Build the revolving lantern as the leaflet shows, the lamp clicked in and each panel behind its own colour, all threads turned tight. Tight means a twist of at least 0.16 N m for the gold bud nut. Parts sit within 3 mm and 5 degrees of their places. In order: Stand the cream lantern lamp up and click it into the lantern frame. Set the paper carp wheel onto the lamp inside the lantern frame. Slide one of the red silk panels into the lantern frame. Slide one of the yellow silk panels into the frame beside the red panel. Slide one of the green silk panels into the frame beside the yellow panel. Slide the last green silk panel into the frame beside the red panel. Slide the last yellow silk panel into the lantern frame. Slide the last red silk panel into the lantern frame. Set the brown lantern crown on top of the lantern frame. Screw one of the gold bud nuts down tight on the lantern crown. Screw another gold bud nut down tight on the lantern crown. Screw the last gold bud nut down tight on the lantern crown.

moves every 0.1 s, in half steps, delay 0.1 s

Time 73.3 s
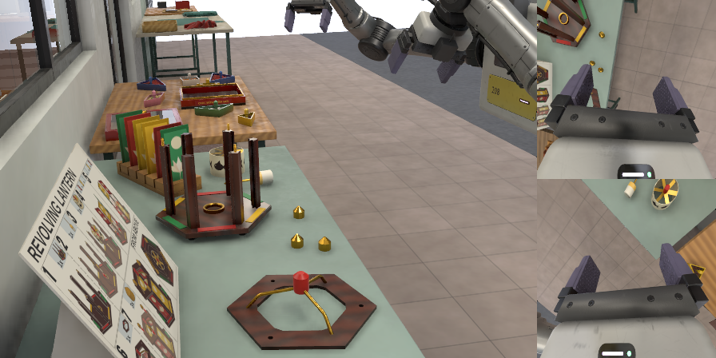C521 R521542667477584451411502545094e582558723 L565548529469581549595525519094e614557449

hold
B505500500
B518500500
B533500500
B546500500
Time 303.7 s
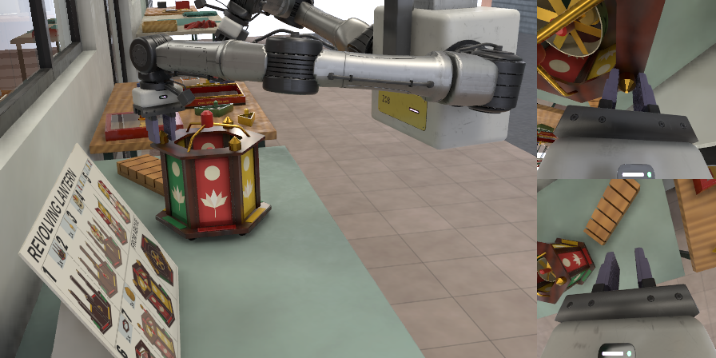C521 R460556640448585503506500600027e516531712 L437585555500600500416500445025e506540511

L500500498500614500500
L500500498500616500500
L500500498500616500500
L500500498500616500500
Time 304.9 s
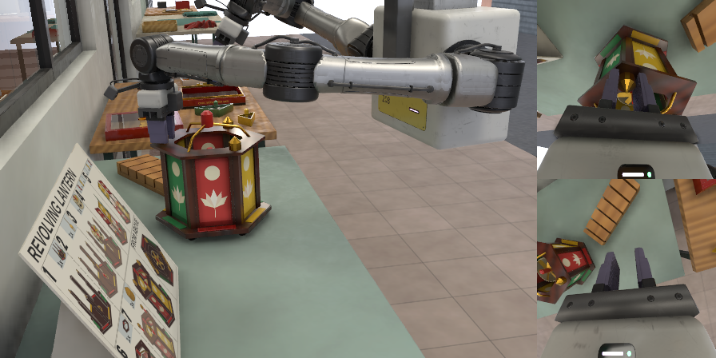C521 R460556640448585503506500600027e516531712 L437585555500600500537500593025e506543510

L498500500500616500500
L498500500500616500500
L498500500500616500500
L498500500500616502500
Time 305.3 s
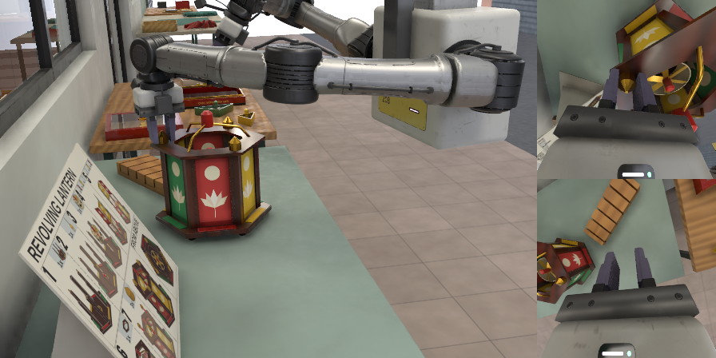C521 R460556640448585503506500600027e516531712 L437585555500600500595500532025e505543510

L498500500500616502500
L498500500500616500500
L498500502500616500500
L500500500500616500500
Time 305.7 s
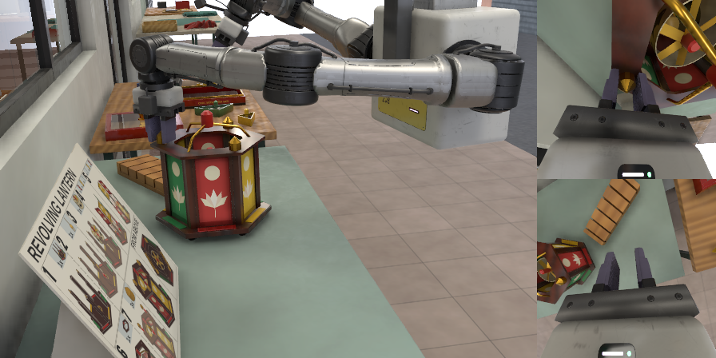C521 R460556640448585503506500600027e516531712 L437585555500600500585500448025e505544510

L500500500500616500500
L500500500500616500500
L500500500500616500500
L500500500500610500510
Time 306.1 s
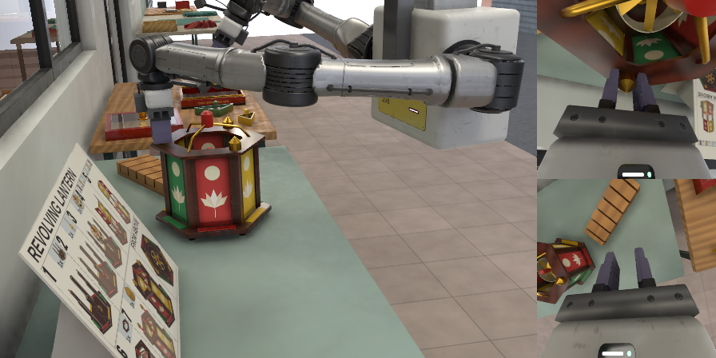C521 R460556640448585503506500600027e516531712 L437585555500600500515500401025e505544510

L500500500500578500508
L500500500500542500500
L500500500500518500500
hold
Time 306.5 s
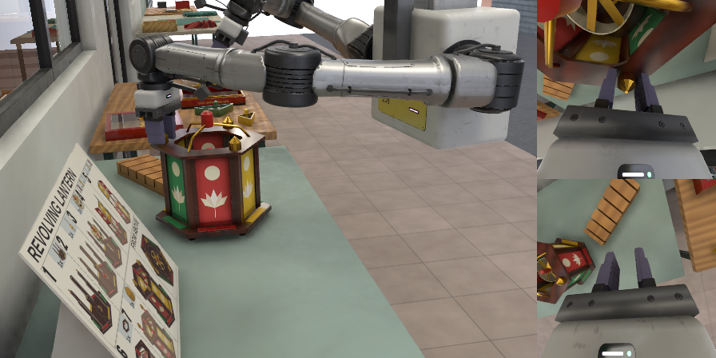C521 R460556640448585503506500600027e516531712 L437585555500600500458500409035e505545510

hold
hold
hold
hold
L500500500500452500500
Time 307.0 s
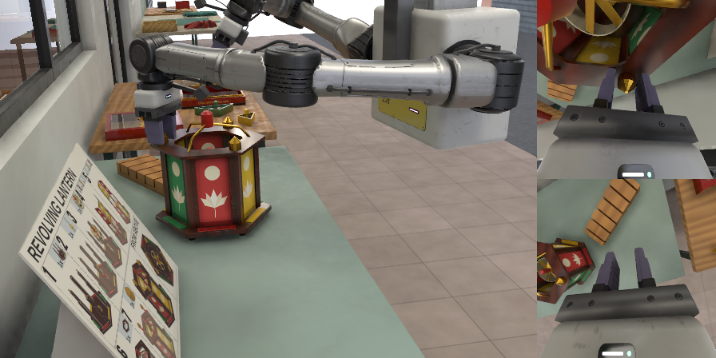C521 R460556640448585503506500600027e516531712 L437585555500600500455500411033e505545511

L500500500500404500500
L500500498500388500500
L500500498500386500500
L500500500500386500500
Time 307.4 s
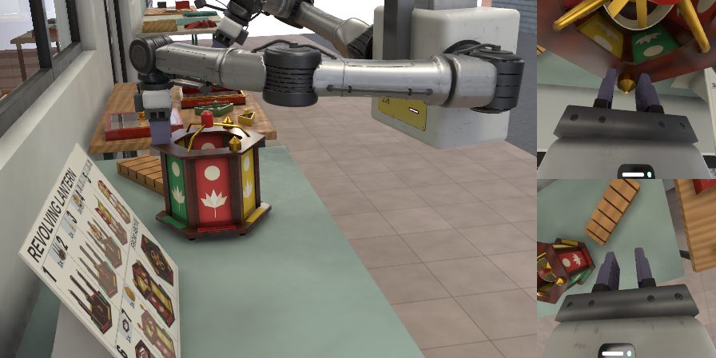C521 R460556640448585503506500600027e516531712 L437585555500600500520500402033e505545510

L500498500500386500500
L500498500500386500500
L500500500500386500500
L500500500500386500500
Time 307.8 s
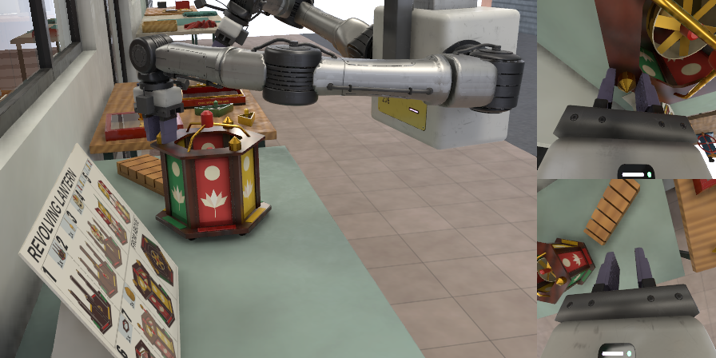C521 R460556640448585503506500600027e516531712 L437585555500600500587500451033e505544510

L500500500500386500500
L500500500500386500500
L500500500500386500500
L500500500500384500500
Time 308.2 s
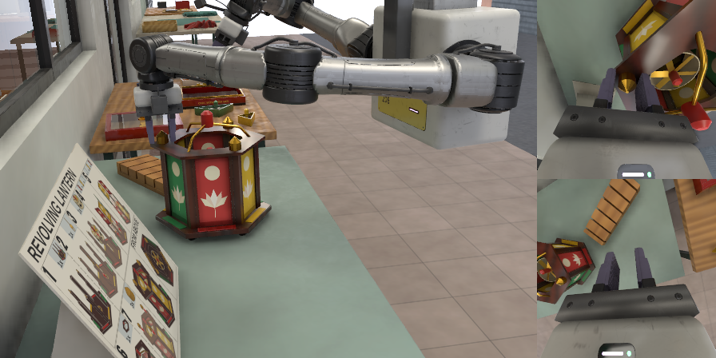C521 R460556640448585503506500600027e516531712 L437585555500600500594500534033e505544510

L502500500500386500500
L502500500500386500500
L500500500500386500500
L500500500500386500500
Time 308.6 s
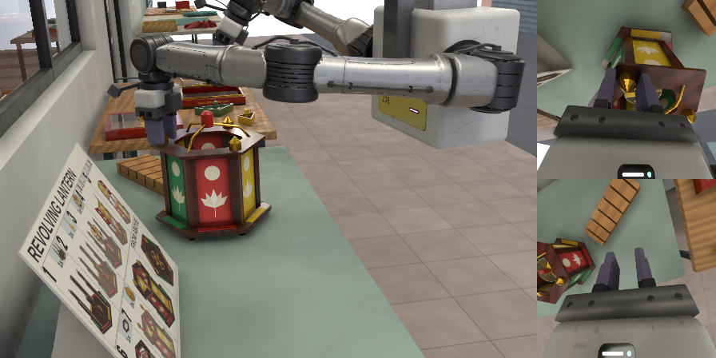C521 R460556640448585503506500600027e516531712 L437585555500600500535500594033e505543510

L500500502500386500500
L500500500500386500500
L500500500500386500500
L500500500500386500500
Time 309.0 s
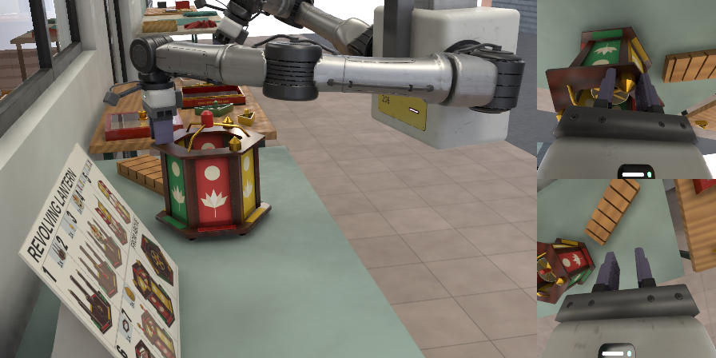C521 R460556640448585503506500600027e516531712 L437585555500600500453500588033e506542510

L500500500500386500500
L500498502500386500500
L500498502500392500485
L500500500500422500500
